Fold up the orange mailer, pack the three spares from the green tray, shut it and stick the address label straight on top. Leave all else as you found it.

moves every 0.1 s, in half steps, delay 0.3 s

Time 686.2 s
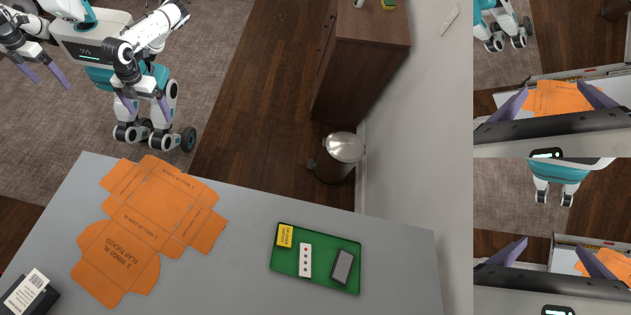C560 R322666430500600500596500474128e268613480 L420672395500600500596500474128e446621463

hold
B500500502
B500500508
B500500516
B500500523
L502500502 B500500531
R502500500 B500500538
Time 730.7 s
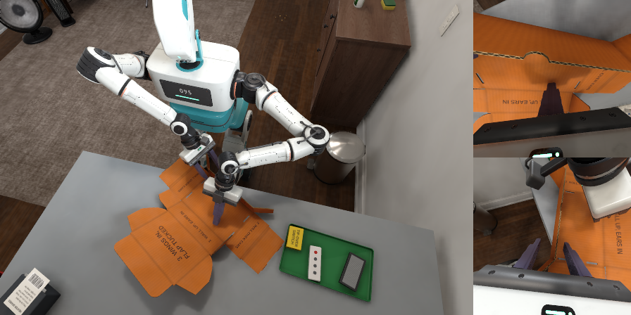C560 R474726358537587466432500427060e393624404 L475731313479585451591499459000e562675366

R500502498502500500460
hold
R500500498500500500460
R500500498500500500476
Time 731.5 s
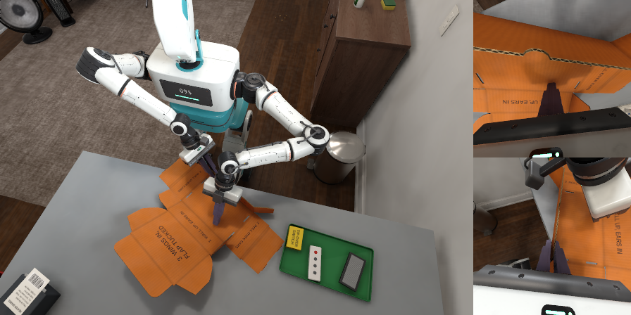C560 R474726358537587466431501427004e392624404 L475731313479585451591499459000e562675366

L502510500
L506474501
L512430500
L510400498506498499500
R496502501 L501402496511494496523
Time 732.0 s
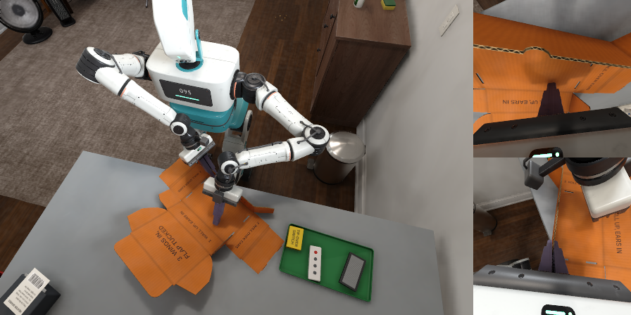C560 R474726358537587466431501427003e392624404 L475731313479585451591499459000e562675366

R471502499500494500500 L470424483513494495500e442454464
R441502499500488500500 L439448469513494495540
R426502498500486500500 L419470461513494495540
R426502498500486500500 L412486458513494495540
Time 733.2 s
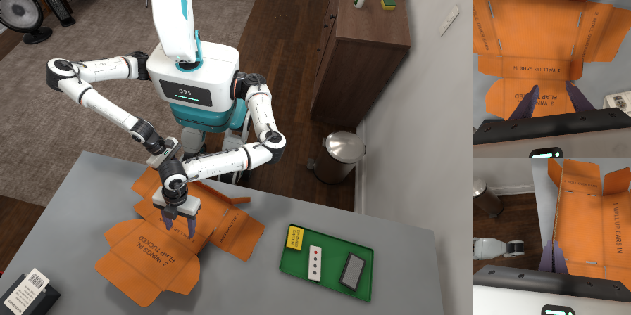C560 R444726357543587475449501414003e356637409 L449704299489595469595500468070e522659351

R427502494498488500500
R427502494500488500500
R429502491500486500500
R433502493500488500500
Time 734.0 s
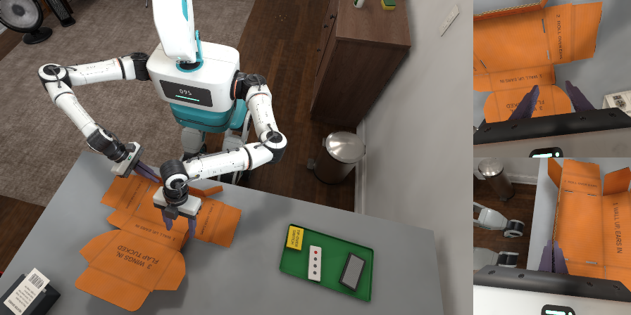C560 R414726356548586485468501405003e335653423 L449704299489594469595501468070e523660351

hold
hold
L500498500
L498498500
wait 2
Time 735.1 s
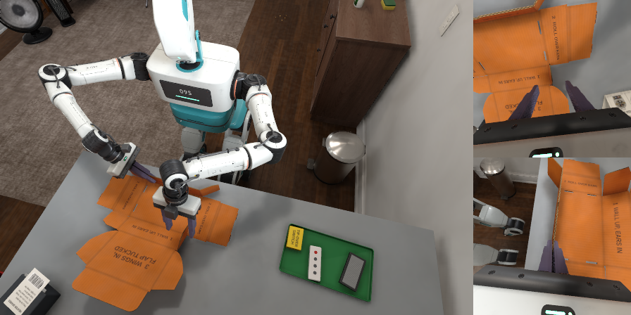C560 R412726355548587485469501405003e335653424 L449704299489594469595501468070e522660351

L488534492
L496510499500500500497
L500500500
L500500500500500500497
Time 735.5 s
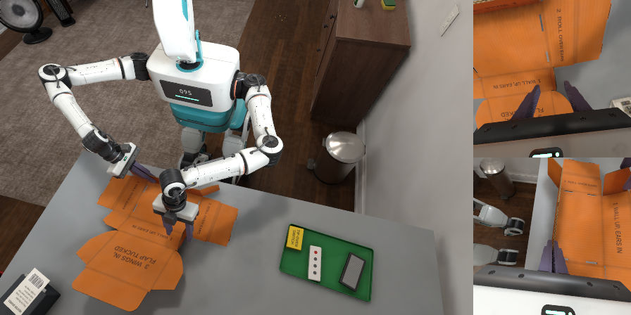C560 R412726355548587485469501405003e335653424 L446715297489594469595500469064e520664350

hold
L500500500500500500497
hold
L500500500500500500497
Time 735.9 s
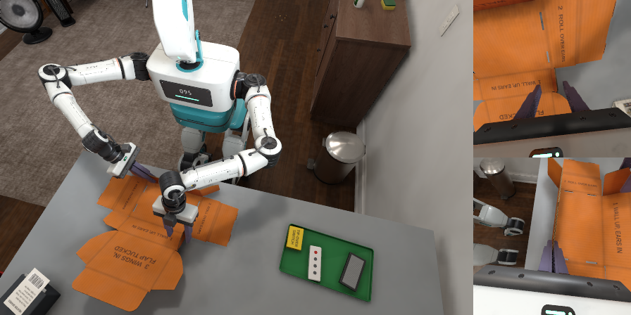C560 R412726355548587485469501405003e335653424 L446717297489594469595500469058e520665350

hold
L500500498500500500497
hold
L498500500500500500497
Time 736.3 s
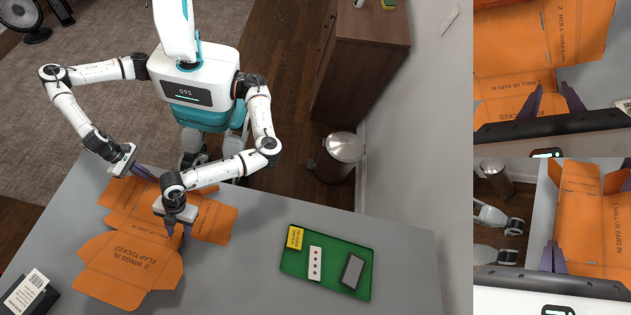C560 R412726355548587485469501405003e335653424 L446717297489594469595500469052e520665350

hold
L500500500500500500497
hold
L500500500500500500497
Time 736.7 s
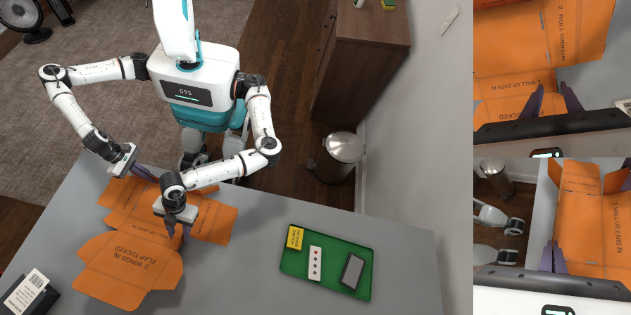C560 R412726355548587485469501405003e335653424 L446717297489594469595500469046e520665350

hold
L500500500500500500497
hold
L500502500500500500497
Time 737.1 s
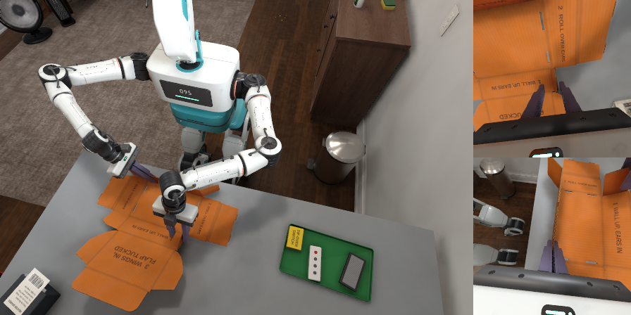C560 R412726355548587485469501405003e335653424 L446716297489594469595500469040e520665350

hold
L500500498500500500497
L500500498
L500500500500500500497
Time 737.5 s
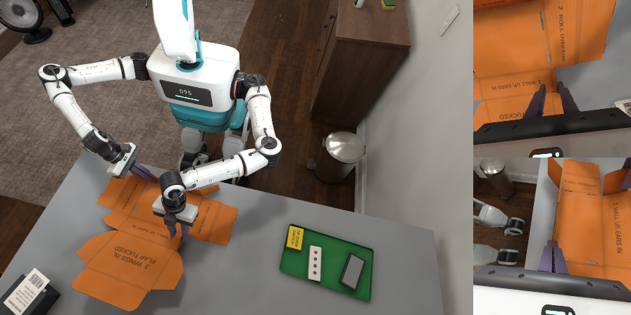C560 R412726355548587485469501405003e335653424 L446716297489594469595500469034e520665350

hold
L500500500500500500497
hold
L500500500500500500497
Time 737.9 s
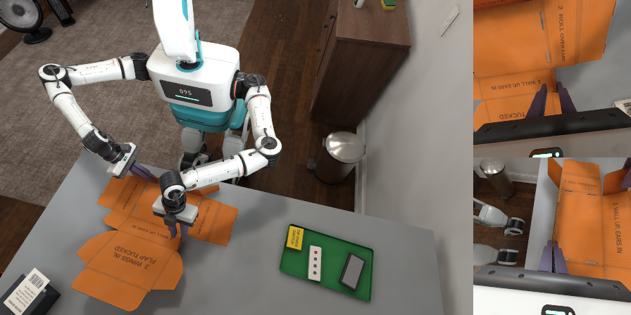C560 R412726355548587485469501405003e335653424 L446717297489594469595500469028e520665350

hold
L500500500500500500497
hold
L498502500500500500497
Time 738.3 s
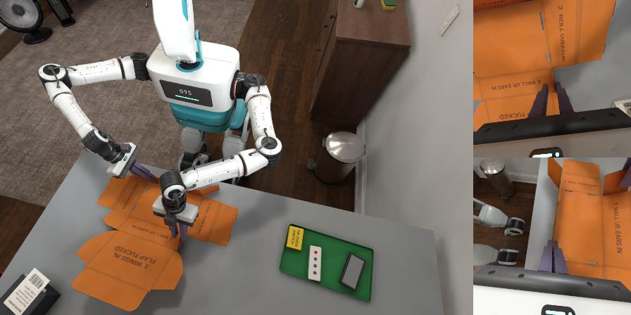C560 R412726355548587485469501405003e335653424 L446716297489594469595500469022e520665350

hold
L500500500500500500497
hold
L500500498500500500497
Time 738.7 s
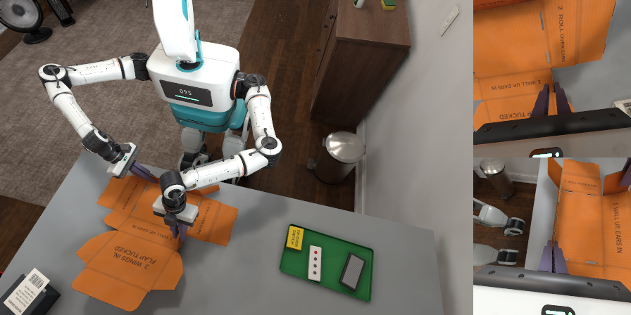C560 R412726355548587485469501405003e335653424 L446716297489594469595500469016e520665350

hold
L500500500500500500497
hold
L498500500500500500497
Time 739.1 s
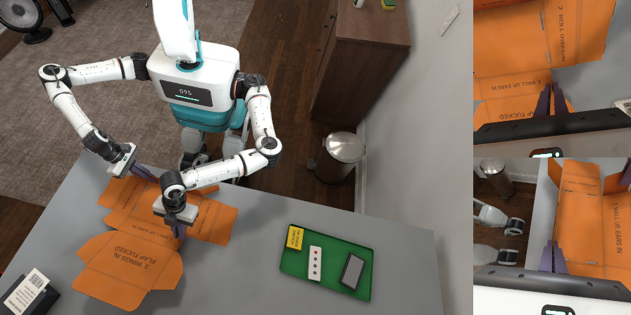C560 R412726355548587485469501405003e335653424 L446716297489594469595500469010e520665350

hold
hold
hold
L499500506
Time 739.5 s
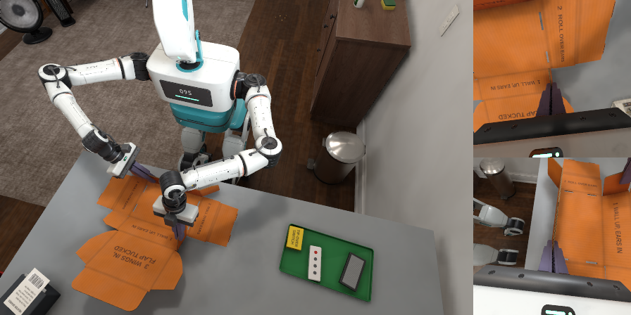C560 R412726355548587485468501405003e335653424 L446716297490594468595500469002e520665350

L507502525498500502507
L513504546498500502500
R503502493498502500500 L516510560500502502500
L515520564502504502507e540504506
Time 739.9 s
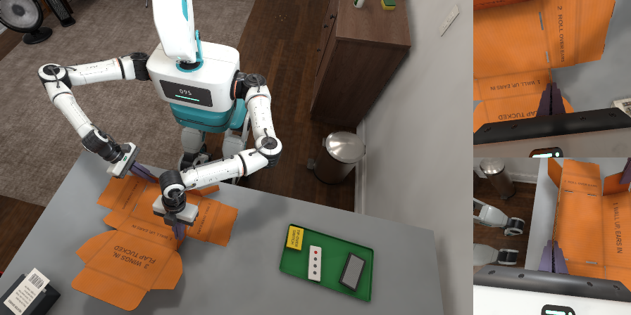C560 R411726356548587485469501405003e335653424 L446716298490594467595500470002e520665350

L513532559500504502500e538508507
L512542553498502502500e534516506
L511552547e527520505
L509556537502504502500
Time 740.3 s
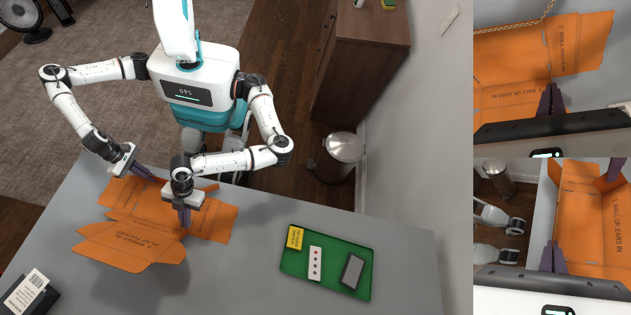C560 R411726356548587486469502405003e335654424 L450718308488592462595500470003e529665351

L505550524
L500542510504502499500
L499542506
L499538504
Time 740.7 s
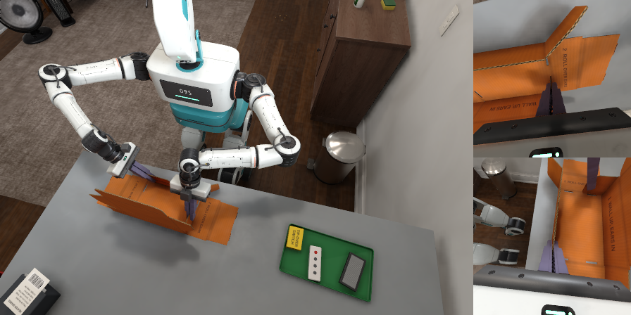C560 R411726356548587486469502405003e334654424 L452726317487591459595500470003e535669352

L501532504
L500522502504504499507
hold
hold
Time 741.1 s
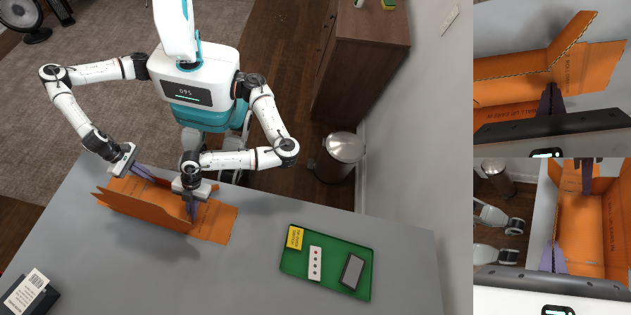C560 R411726356548587486469502405003e334654424 L452731317487591460595500470004e535671352

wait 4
R503502493498500500532 L502516502504500499490
hold
hold
L500516502504502499500
hold
hold
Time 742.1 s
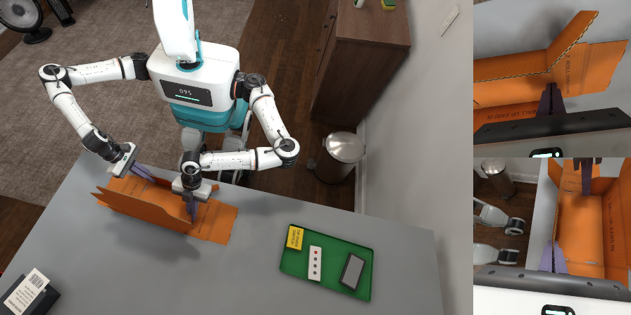C560 R411726356548587486469501405003e334654424 L452731317487591460595500470003e535671352

R492482502
R475454507
R463434511
R461430512e489476537
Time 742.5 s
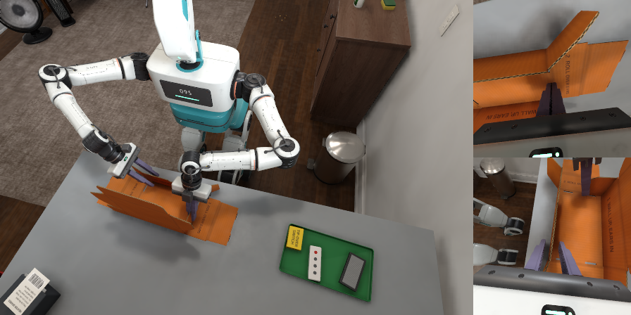C560 R412726355548587485469501405035e335654424 L452731317487591460595500470003e535671352

R462446503494496503500
R465474488485486509500
R467494478480480512494
R469500476476476515500
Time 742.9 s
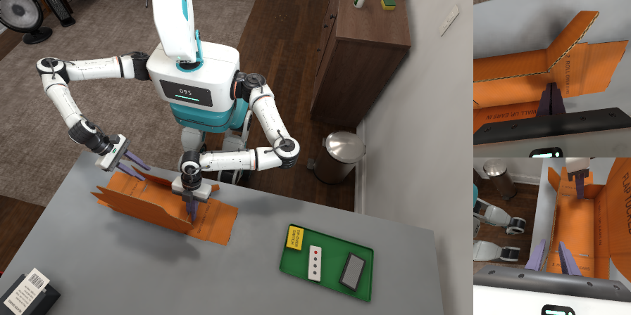C560 R405714358548586485469500405035e332650431 L452731317487591460595500470003e535671352

R469500476476476515489
R469498476476478513500
R469498476476478513484
R469498476476476513500
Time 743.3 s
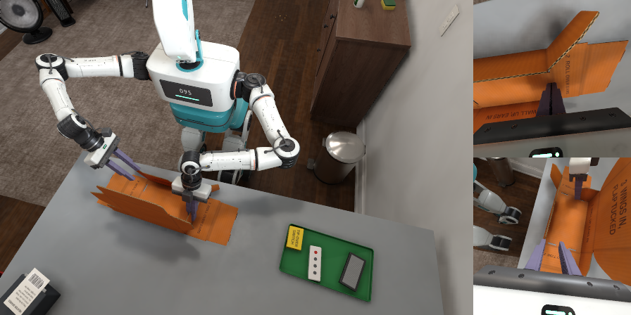C560 R398710354543588478483484403035e331650434 L452731317487591460595500470003e535671352

R469498476476476513496
R469498476476478513500
R470498473476478513495
R472498471476478515500
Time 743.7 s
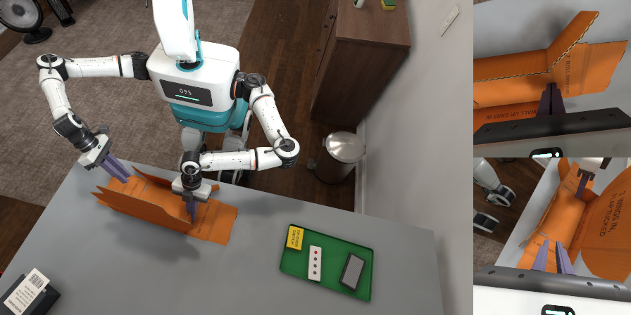C560 R391709349539587469502466406019e329652436 L452731317487591460595500470003e535671352

R474498470476478515500
R476500470476478513500
R477500468476478513491e495508507
R479500467476478513500e497506505
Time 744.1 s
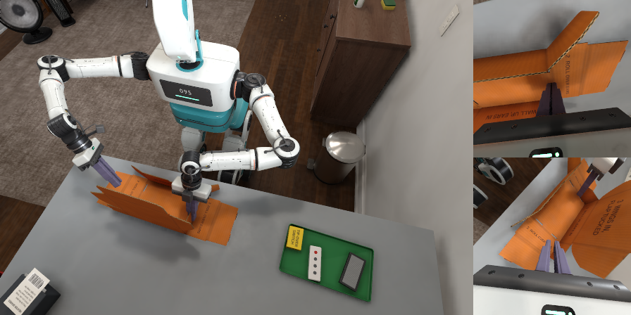C560 R385709344537584460522451416009e328655438 L452731317487591460595500470003e535671352

R481500467476476513500
R481502465476476513500
R485500462474478513500
R487502464474478513500
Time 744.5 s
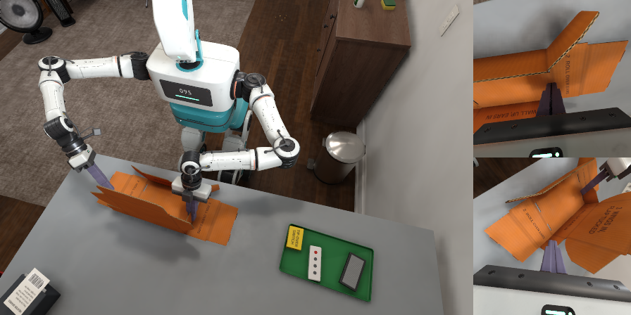C560 R380708337536580451541440431000e327657439 L452731317487591460595500470003e535671352

R487502464476478515500
R487500464476478513500
R486506460478478512500
R483514452482482510500
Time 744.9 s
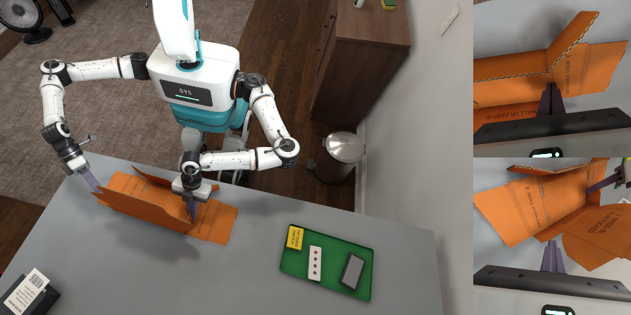C560 R376709330538573443558434452000e326661438 L452731317487591460595500470002e535671352

R487538456487488507500
R497574472
R510578498e500520498
R519548523
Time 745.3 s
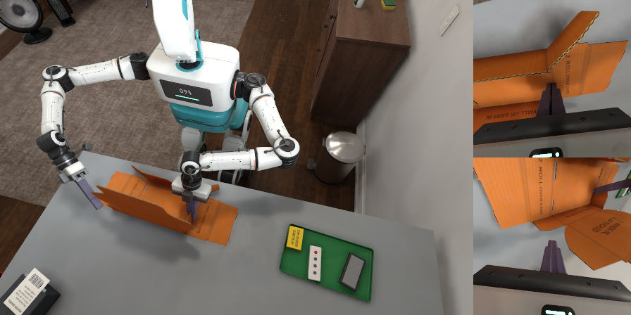C560 R373710321541567438570433473000e327665435 L452731317487591460595500470002e535671352

R525516544503500504500
R530506561508498511500
R539504564514494518500
R553504555517492523500
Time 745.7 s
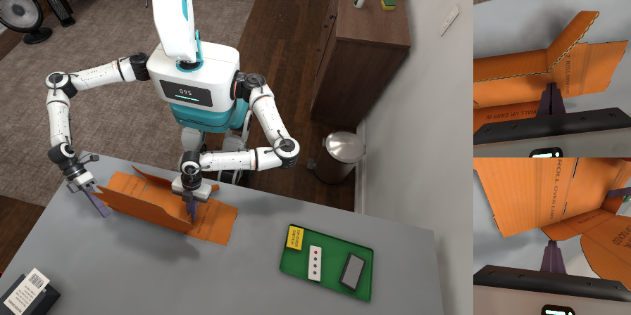C560 R375723320541566437571434477000e327670434 L452731317487591460595500470002e535671352

R564504536519494525500
R571504517519494525500
R569504497521494524500e555448416
R565502479521494524500
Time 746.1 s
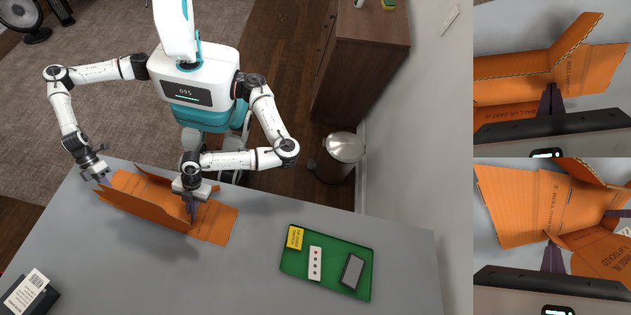C560 R383724332535576444579445474000e326664436 L452731318487591461595500469002e535672352

R558500462521496524500
R547500446521496522500
R532498453516496517500
R514500477
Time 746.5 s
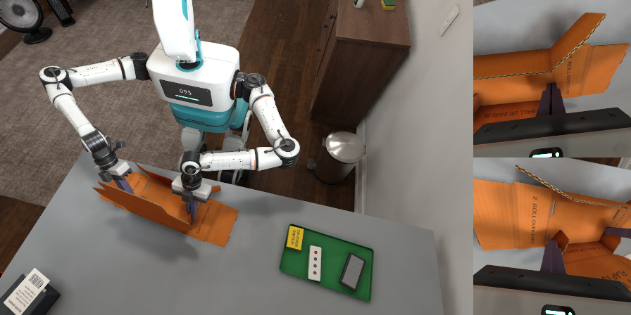C560 R397724333520588458589465471000e338653419 L452731318487591460595500468002e535671352

R500500492
hold
hold
hold
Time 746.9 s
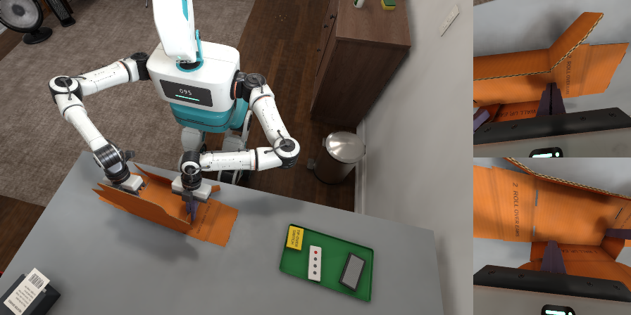C560 R405724325509594469593481470000e353650405 L452731318487591460595500469002e535671352

hold
R494460511502500500500
R491422528504500499500
R492420553504500499500
R498444574506500499500
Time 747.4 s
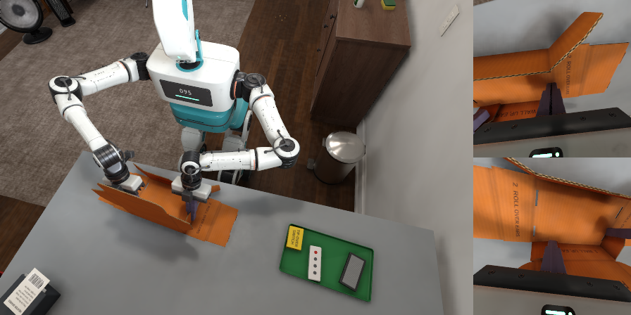C560 R404724325510594468593480470000e352650405 L452731318487591460595500469002e535671352

R503472589506502497500e467472551
R509492598506502497500
R510502602508500498500
R510504602508500498500
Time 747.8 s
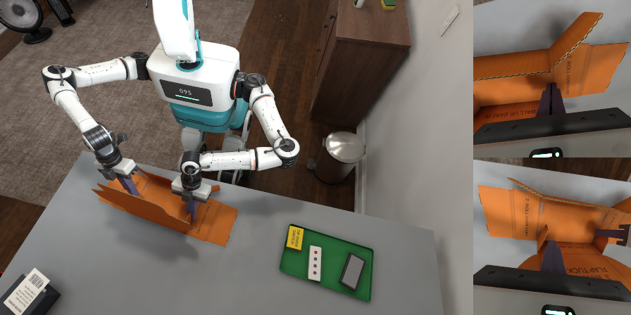C560 R403708336510595470593480469000e348644413 L452731318487591460595500469002e535671352

R510506602508500498500e473494548
R509514600508500498500e475496548
R506540584508500498500e476510533
R502568561508500498500e478524514
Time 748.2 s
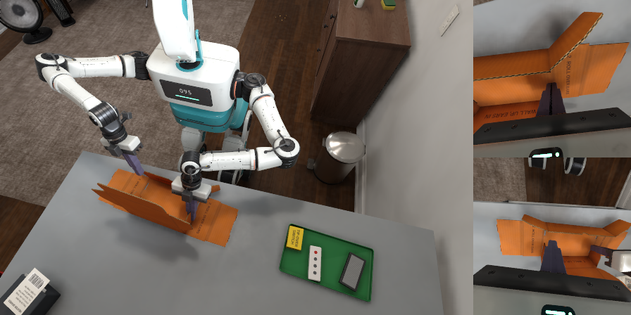C560 R405707357512596474593480468000e340641424 L452731318487591460595500469002e535671352

R496590533507500497500e484534499
R490594512506500497500
R469570490504500499500
R446538474
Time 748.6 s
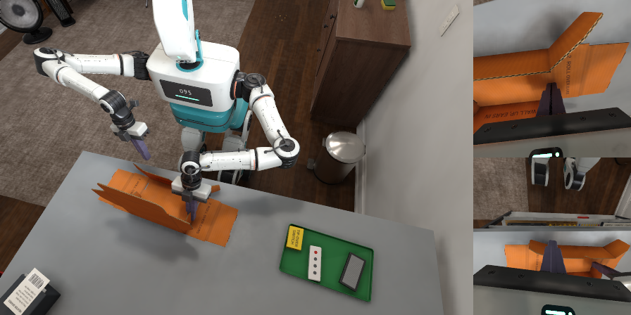C560 R406715375513597477592480467000e335643431 L452731318487591460595500469002e535671352

R437514461
R441504450
R458502439e504502489
R474500430502500500500
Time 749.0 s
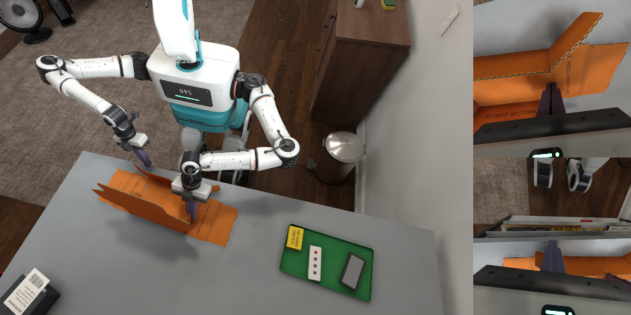C560 R400730374514597480592480466000e331651432 L452731318487591460595500469002e535671352

R496498425504500499500
R516500428508498498500
R536500436511498496500
R553502447511498496500
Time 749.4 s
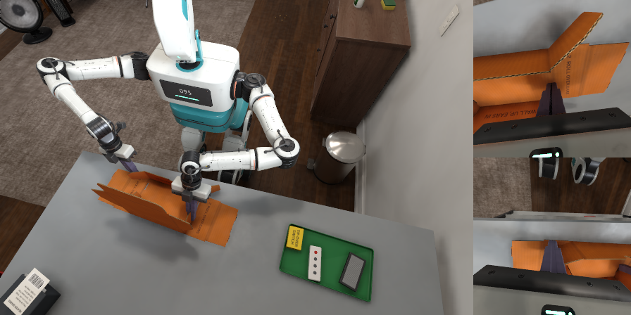C560 R390730362514597481592480466000e332652430 L452731318487591460595500469002e535671352

R565502465511498496500
R574500484509498496500
R574500504506498497500e537490468
R567500522
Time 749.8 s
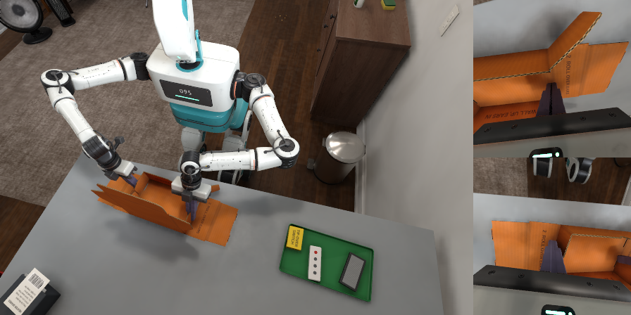C560 R397731348517598490592480466000e341653415 L452731318487591460595500469002e535671352

R540500519
R511494506
R494458491
R485418485500502498500
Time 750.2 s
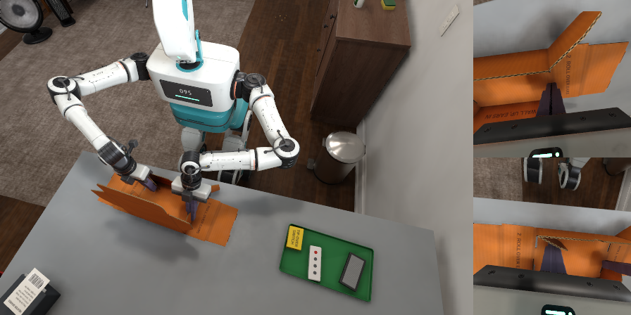C560 R412730349519598495592480467000e350652407 L452731318487591460595500469002e535671352

R471404485497508494500
R453416491494514489500e466476545
R429450502491516485500e443494564
R409484512491518485500
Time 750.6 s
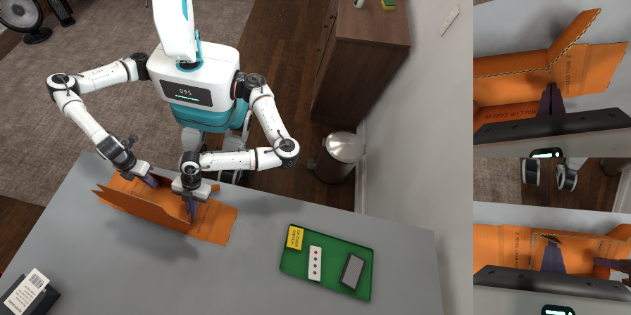C560 R413721348520598494592480466000e350649408 L452731318487591460595500469002e535671352

R399504517493518485500
R399510517493518485500
R400516521491518487500
R403520523491518487500e456536588
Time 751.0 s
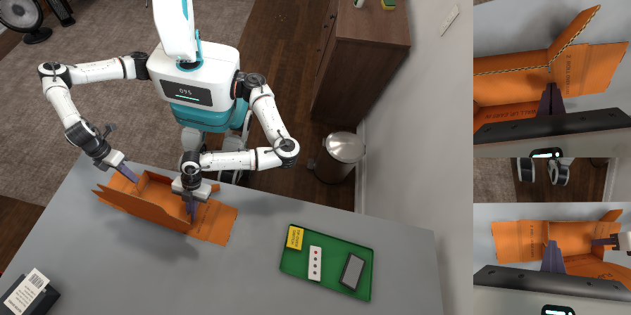C560 R398709348528595485585469457000e339648421 L452731318487591460595500469002e535671352

R405524525491518485500e464538588
R406528528493518485500e472542585
R406530530493518487500e479542581
R414528527492516489500e487534572
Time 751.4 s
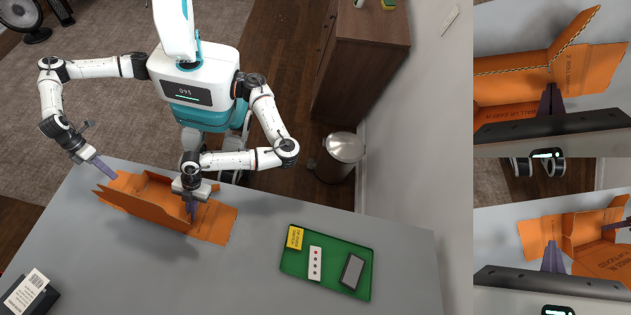C560 R376712353535590475574457449000e326657440 L452731318487591460595500469002e535671352

R446518517495510493500
R481508506
R500502498
hold
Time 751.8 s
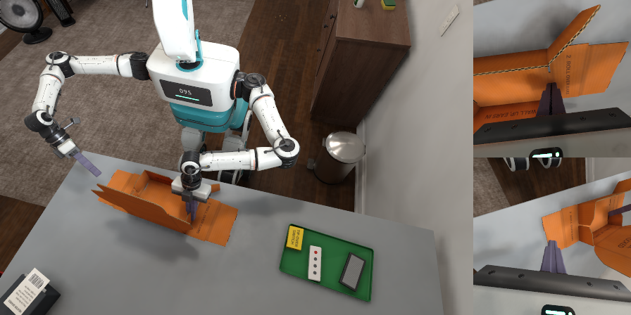C560 R356718360541584464562446443000e321665458 L452731318487591460595500469002e535671352

R502504498 L504516499504500501500
R502522498 L504510499508500511500
R501544496 L504502499510500522500
R501554496 L504494499514500528500
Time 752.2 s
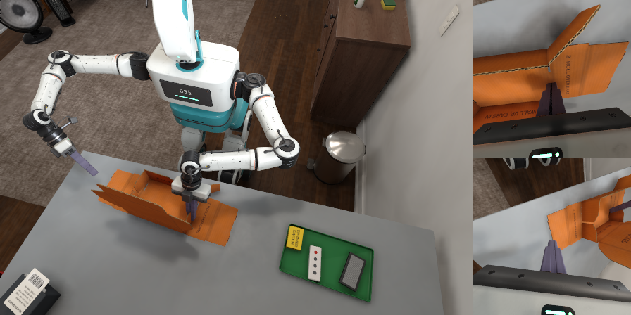C560 R354719360541583463560445442000e321666460 L452731318487591460595500469002e535671352

R507550495500498500500 L502488500511500526500
R534530485496494501500 L500490500505500517500
R562510474494490503500
R578498471493488503500
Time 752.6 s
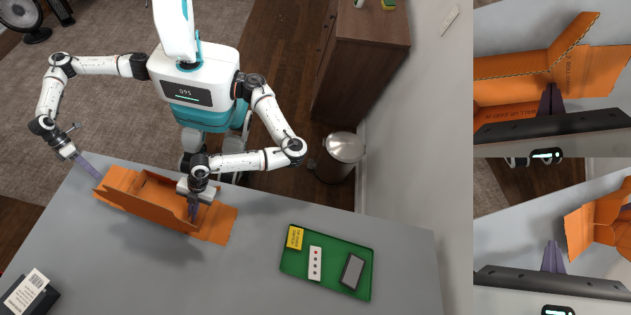C560 R354726360541583463560445442000e321668460 L452731318474591466594515469002e543674355

R580498470493488503500e506488458
R580498470492488502500e509484453
R574494471490486502540 L500502500500500500500
R542474486488484502540 L500508500496500491500
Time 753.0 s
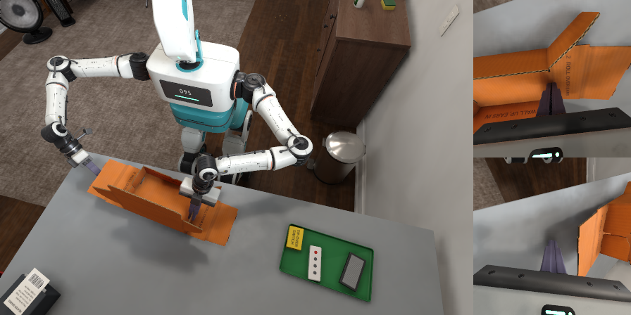C560 R366730355542583463565444449000e322668453 L452729318468590469593522469002e546675356

R507452497486482503540 L500516500492500479500
R501444496489482504540 L498520500488500472500
R516448489491484506540 L500520500488500472500
R533458483495490505536 L502518500
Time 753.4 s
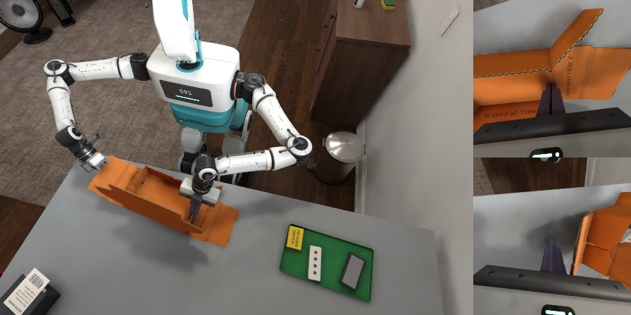C560 R380728350545581462571442460000e323666446 L452730318471590468593519470002e545675356

R545468481 L504518499500500492500
R553480480
R557492479e515482462
R552504474496504501500e515484464
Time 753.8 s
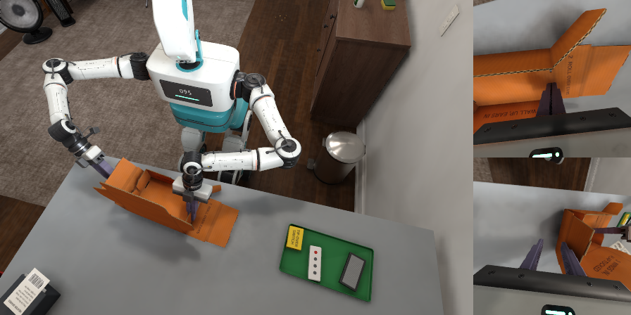C560 R383717348546580461577442472050e324663444 L452731318485591461595503469002e537673353

R549510470491506504500e516482468
R537518479493506516500e520476466
R524524489497506527497e527466460
R517528493500506533500e534456457
